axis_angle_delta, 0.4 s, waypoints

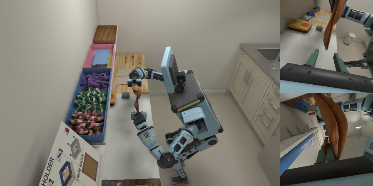R 484 -13 390, 0 100 0, -100 0 2, 5. L 459 94 252, 0 -86 -51, -100 0 1, 49. Base. Camera 516 1232 1348, -5 -78 -62, -100 4 2

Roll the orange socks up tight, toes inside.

right position: 0.0 0.0 0.0; gripper: 0.7
left position: -0.1 -2.5 -0.4; rotation: 0.97 0.19 0.14 0.6
base: 0.0 0.0 0.0
